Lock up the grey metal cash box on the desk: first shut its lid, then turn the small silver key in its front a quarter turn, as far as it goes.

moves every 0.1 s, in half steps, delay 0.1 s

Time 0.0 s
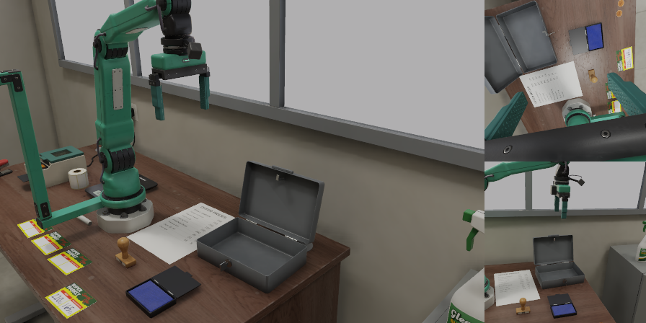C522 R467564481500600500428500431110

hold
R512510508500490500500
R530524520500472500500
R555542537500450500500
R576556550500432500500
R589566560500422500500
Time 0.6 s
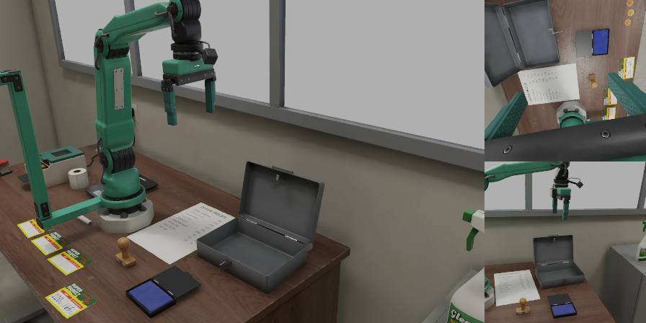C522 R473568485500600500442500418110

R595570564500418500480
R596572563500416500500
R596572563500414500500
R596572563500414500500
R597572565500414500500
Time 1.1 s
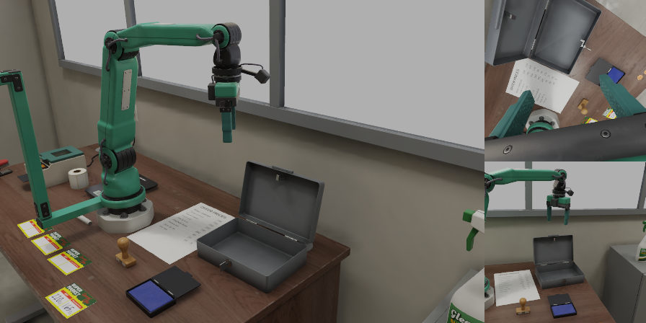C522 R493583499500600500501500400090

R596572563500416500500
R596570563499416498500
R588564558499422498500
R576556550499434498500
R558542538500450500500
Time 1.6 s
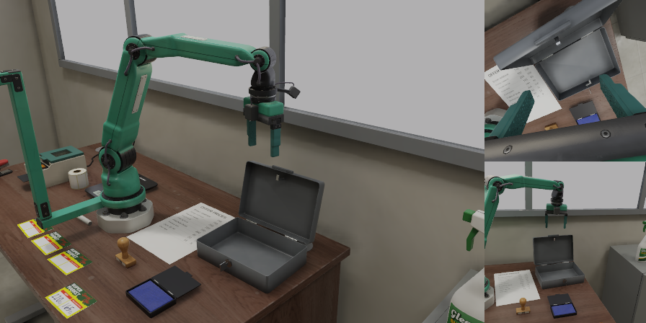C522 R513598512500600500558500419090

R542530528500464500500
R525518518500478500500
R512510508
R503504503499496498500
hold
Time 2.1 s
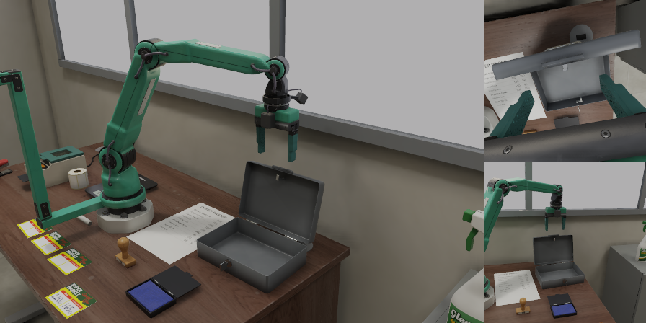C522 R520604517500600500574500433090

hold
R500498500500500500500
R503504501
R514524512
R522546521
R520558522
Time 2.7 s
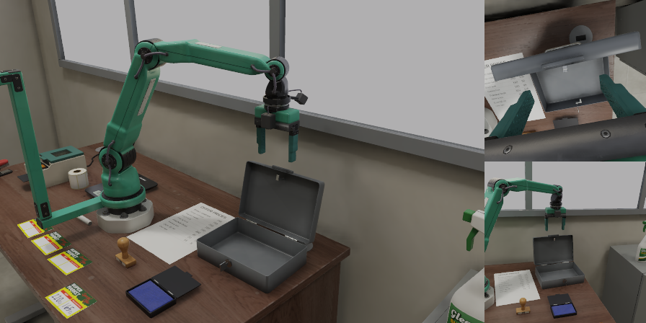C522 R521605518500600500575500434090

R513556514500500500490
R504542505
R503526501
hold
hold
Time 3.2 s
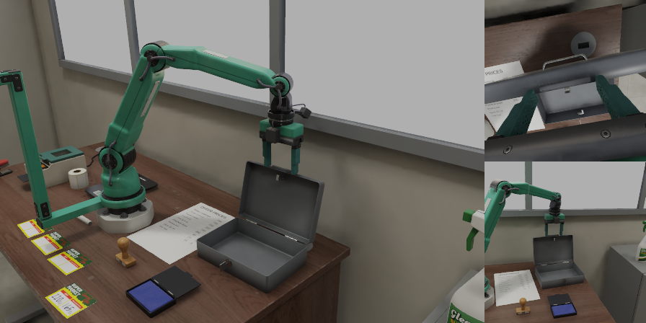C522 R524615521500600500575500434080

R500502500500500500486
hold
hold
hold
R489498489500500500496
R479492476
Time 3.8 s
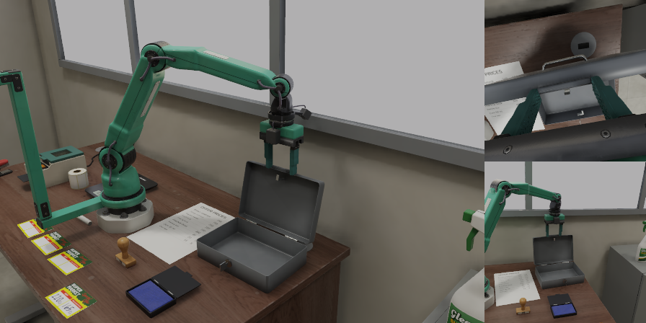C522 R524615521500600500575500434070

R463490459
R451490447
R439494434
R432502427
R430514423
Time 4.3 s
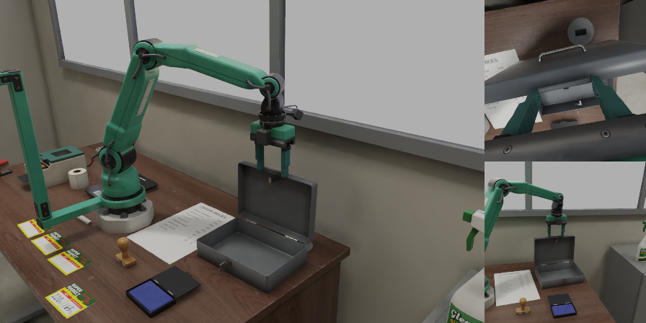C522 R516613512501600500575499434070

R430524423
R431536425
R435546428
R439556433
R443564437
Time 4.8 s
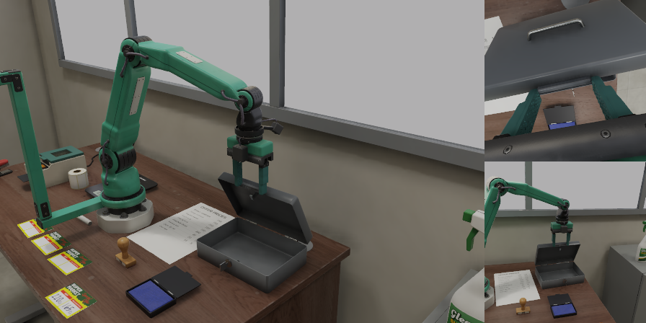C522 R502619495500600500575500433070

R448574444
R453580451
R460586458
R468588466
R476584473
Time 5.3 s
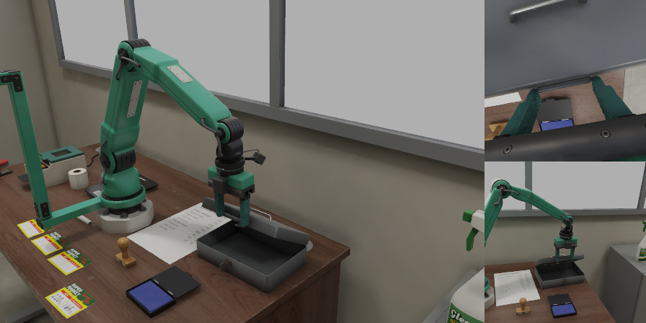C522 R490634483500600500574500433070

R484576483
R491562489
R495550493
R497536497
R499528498
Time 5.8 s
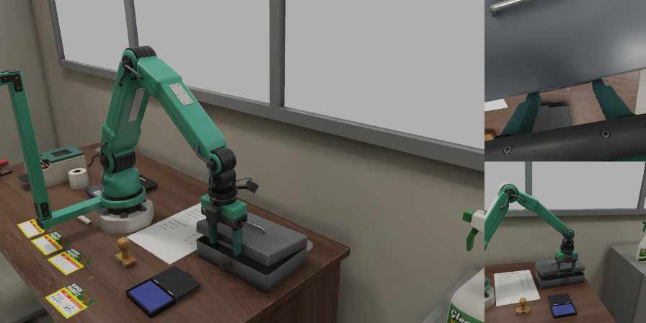C522 R487650479500600500575500433070

R500518500
R500512500
R501508502
R501506502
R501506502
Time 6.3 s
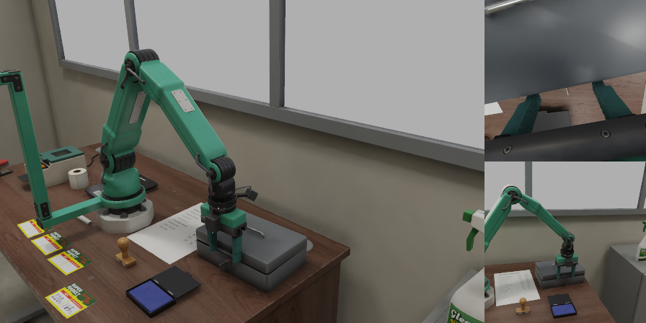C522 R486654478500600500575500433070

R501506502
R501506502
hold
R501502502
hold
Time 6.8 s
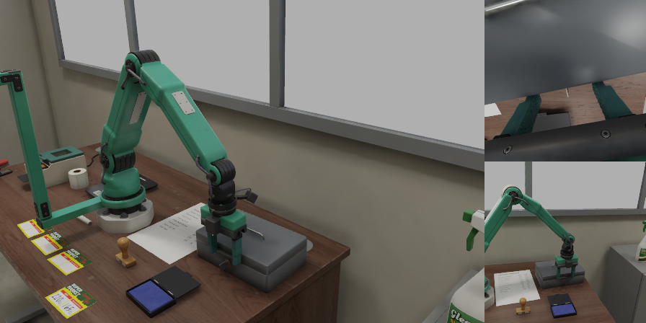C522 R486656478500600500575500433070

hold
R501500502500500500510
hold
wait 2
R495506493
R485518480
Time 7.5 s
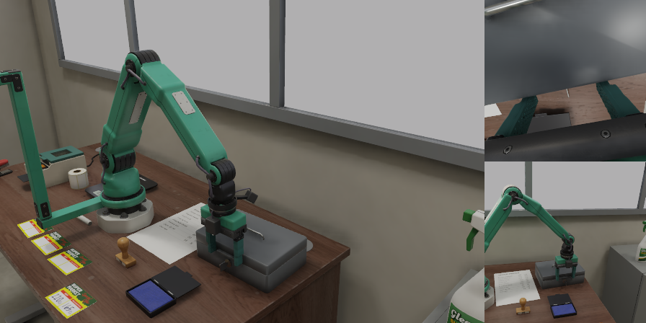C522 R486656479500600500575500433080

R478528474
R483534481
R492530491500500500460
R499522498500500500460
R500510500500500500460
